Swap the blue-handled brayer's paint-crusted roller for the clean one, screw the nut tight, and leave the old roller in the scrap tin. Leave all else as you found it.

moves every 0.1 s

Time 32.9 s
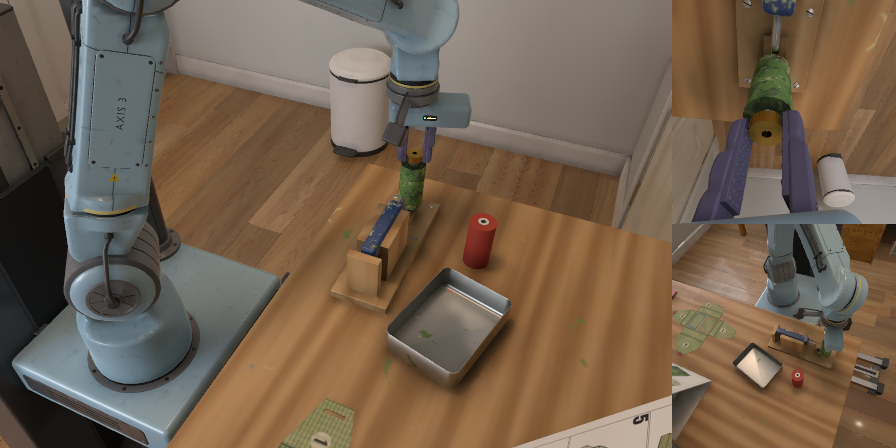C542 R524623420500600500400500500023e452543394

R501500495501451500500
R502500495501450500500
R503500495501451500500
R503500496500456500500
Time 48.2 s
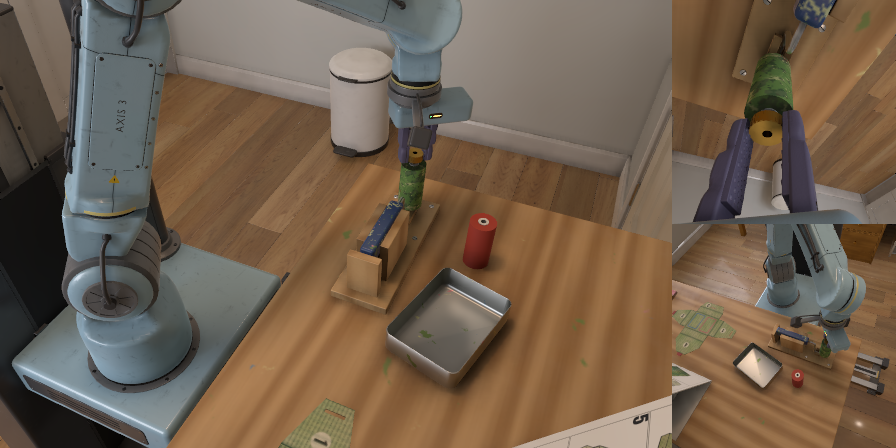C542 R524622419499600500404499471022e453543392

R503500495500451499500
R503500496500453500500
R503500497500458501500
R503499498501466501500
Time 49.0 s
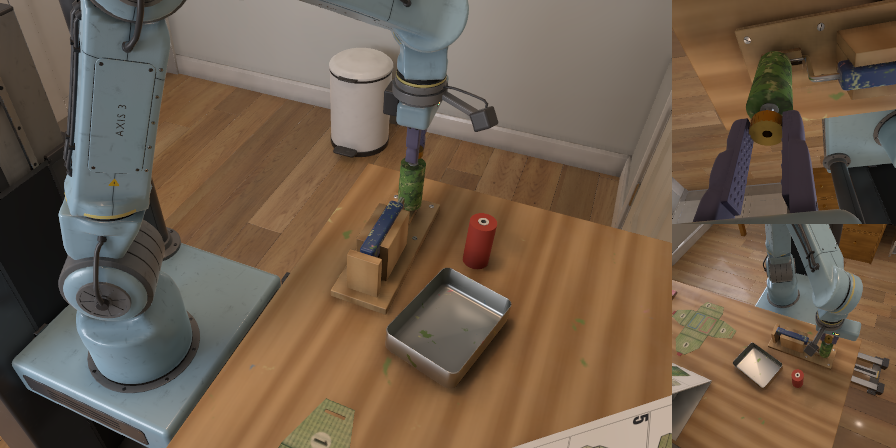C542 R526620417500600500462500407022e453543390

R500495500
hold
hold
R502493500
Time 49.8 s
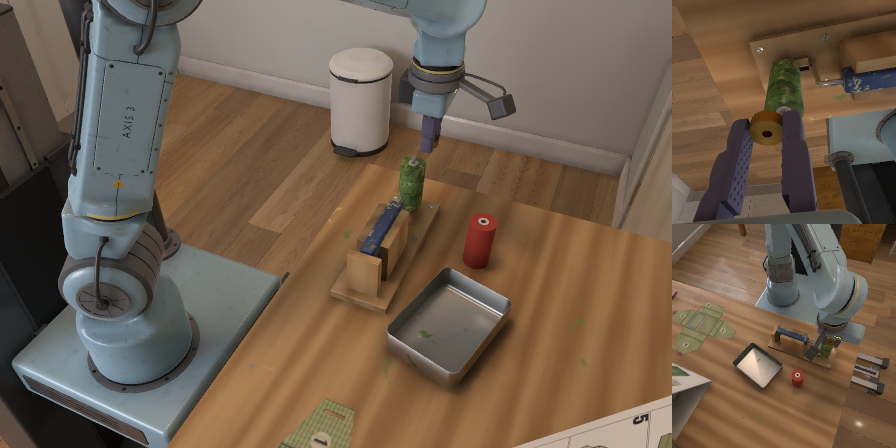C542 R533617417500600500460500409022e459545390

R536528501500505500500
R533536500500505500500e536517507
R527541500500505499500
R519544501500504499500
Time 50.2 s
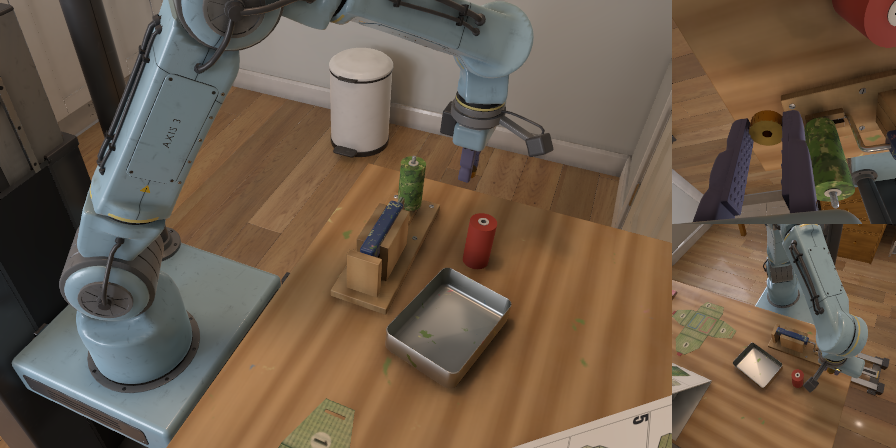C542 R547632417500600500453500412022e474552392

R512543500500503500500
R506533500500502500500
R502523500500502499500
R500514501
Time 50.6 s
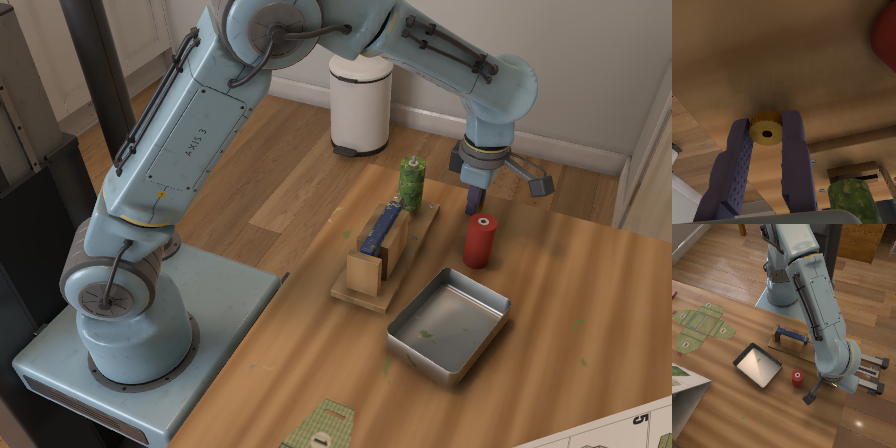C542 R550646417500600500449500414022e482557393

R499511501
R499506500
hold
hold
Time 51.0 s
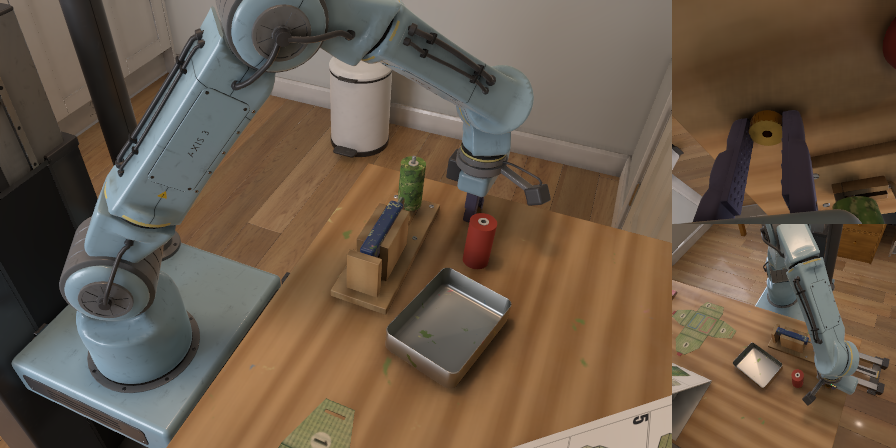C542 R550649417500600500449500414022e483558393

R500500500500500500514
hold
hold
hold
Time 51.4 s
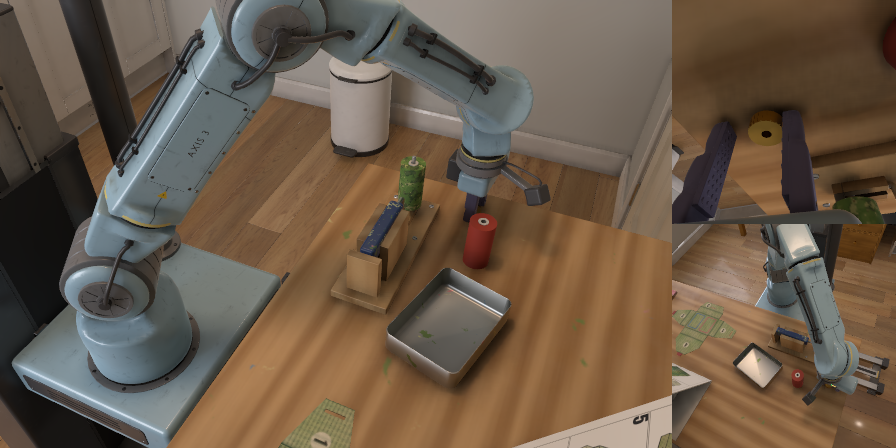C542 R550649417500600500449500414036e483558393

R500495499
R499487497500501500500
R497474497500509500500
R494461500500523500500
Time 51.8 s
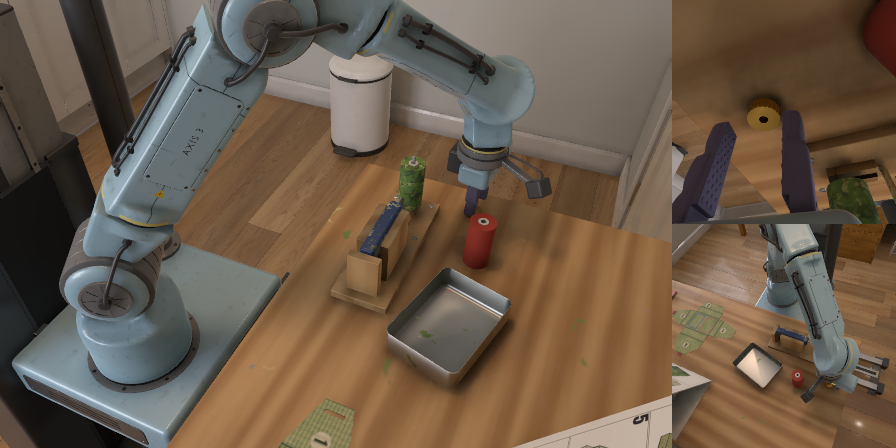C542 R550643416500600500444500417036e480556393

R488454503500534500505
R481452504500540500500
R474457505499543501507
R468465506499545501500
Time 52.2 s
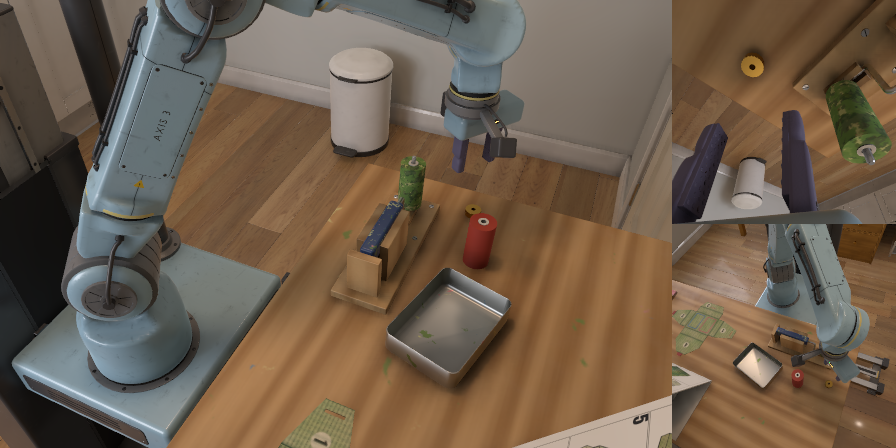C542 R542624418500600500408500460044e467549395

R463475508499545500500
R460482508499545500500
R464492507500540500504
R473503505500532500500
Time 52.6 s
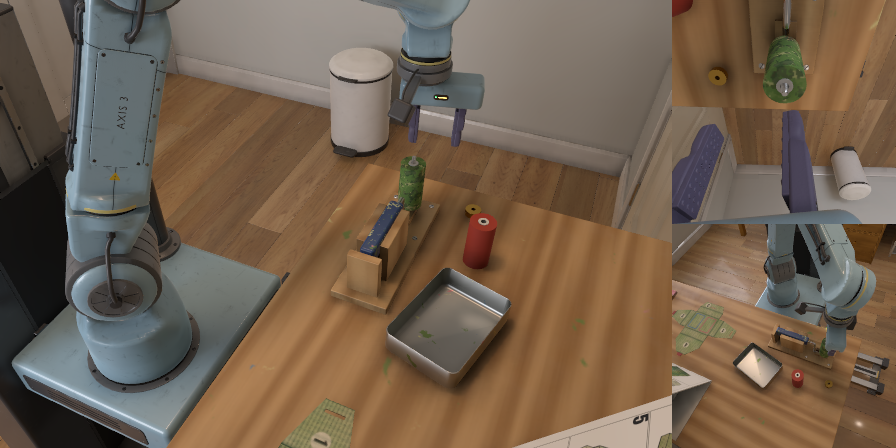C542 R526615421501600500403501524048e451543394

R484507504500520501500
R493505502
hold
R500500500500500500500
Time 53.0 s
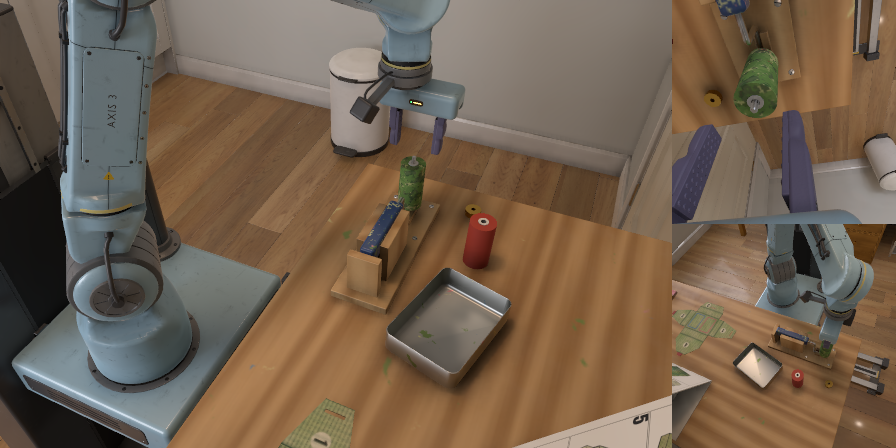C542 R521617422500600500409500541048e448542394

hold
hold
R501508499
R501517498
R501523499
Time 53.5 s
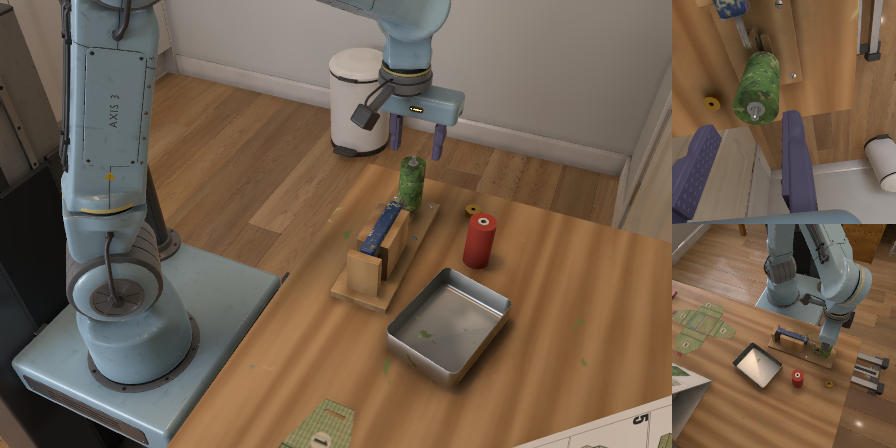C542 R522621422500600500409500541048e450543394

R501525499
R502526499
R501525499500500500494
R502519499
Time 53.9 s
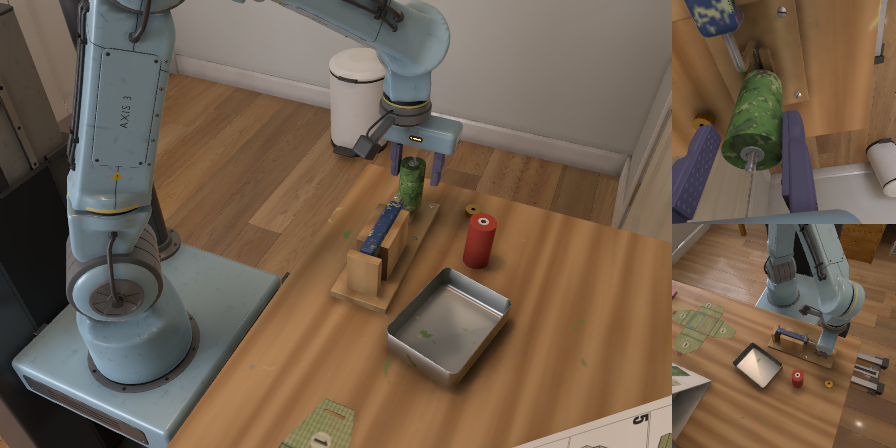C542 R522632421500600500409500541047e454544396

R502511499
hold
hold
R500500500
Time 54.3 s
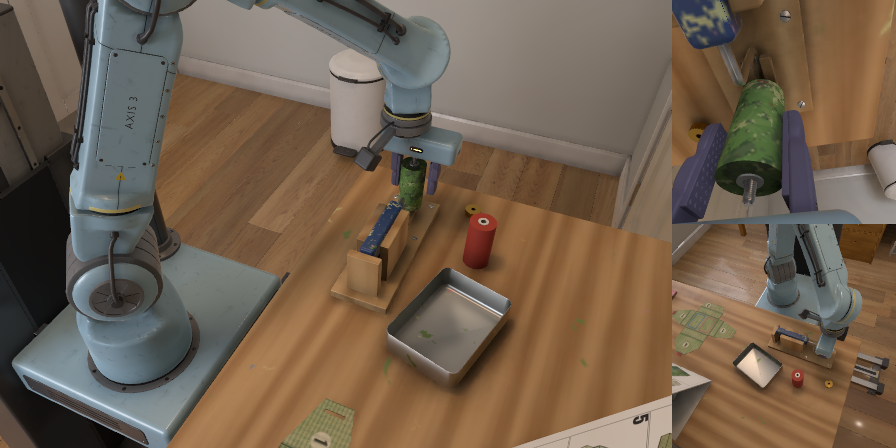C542 R523635421500600500409500541042e456545396

R500500500500500500460
R500500500500500500460
R501500500500500500460
hold
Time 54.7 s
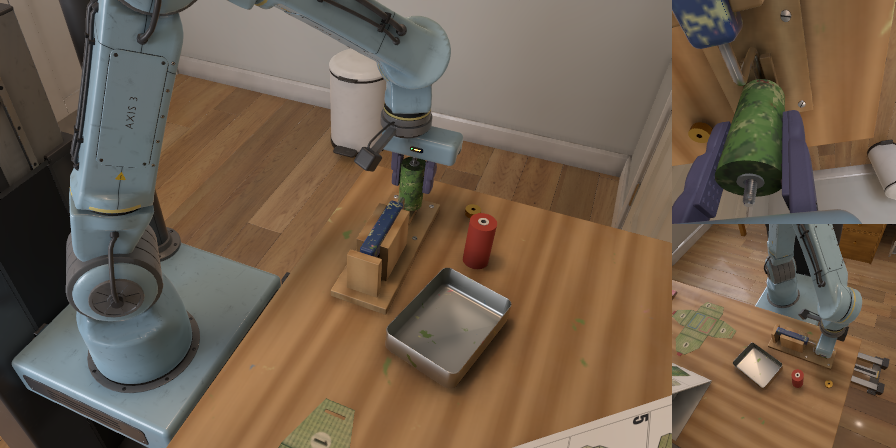C542 R523635421500600500409500541035e456545396

R500500500
hold
R500500501
R500499501501500499500
R501497501502500499500
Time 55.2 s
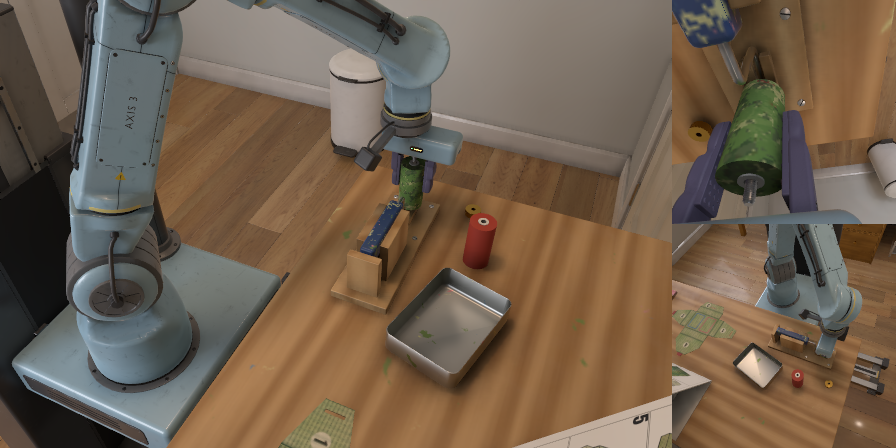C542 R523635421501600501409500541035e456545396

R500494501
R500492500
R500490500
R501491500
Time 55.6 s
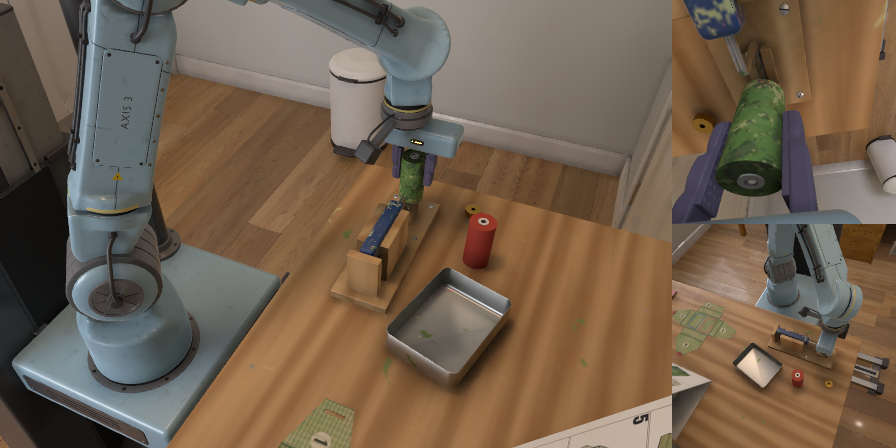C542 R523631422501600502409500541035e454544395

hold
hold
hold
R500491500
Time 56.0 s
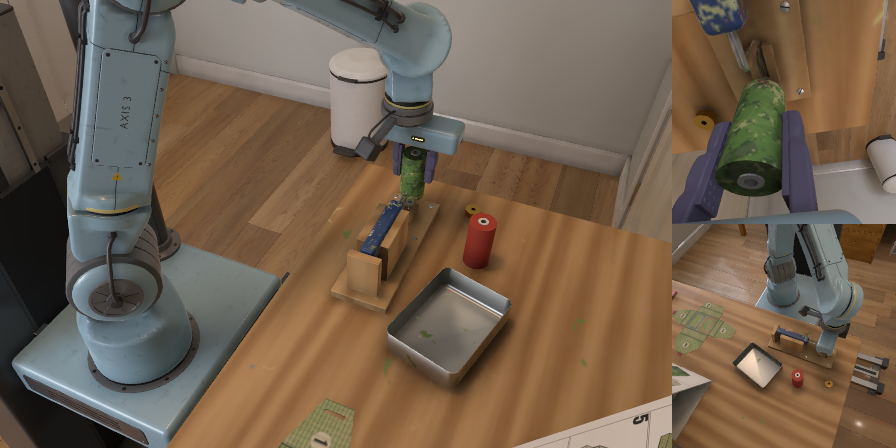C542 R523630422501600502409500541035e454544395

R500481500
R500474500
R500472500
R500471500
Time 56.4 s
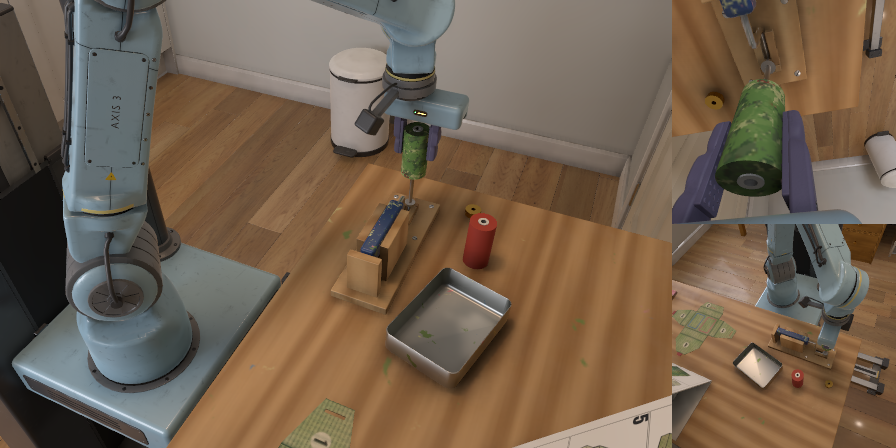C542 R523619422501600502409500541035e450543394

R500471500
R501473498500499500500
R501474493500497500500
R502478478500493500500
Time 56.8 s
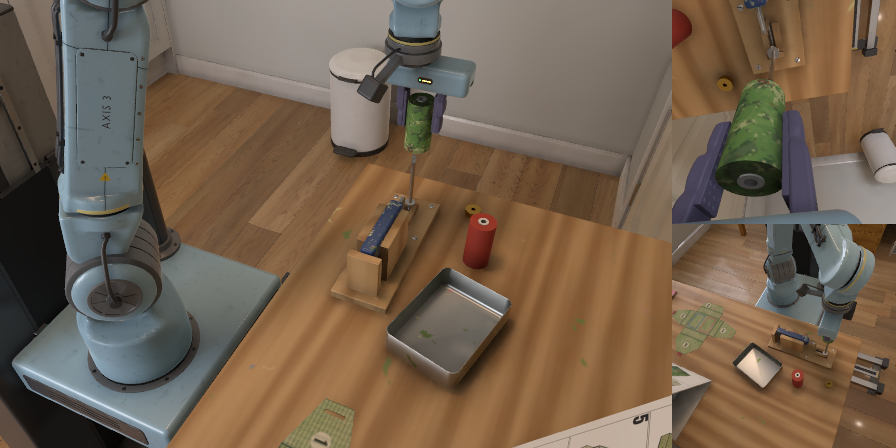C542 R523607419501600502407500538035e447542392

R504483463500489500500
R506490454500487500500
R506494451500486500500
R506500450500486500500
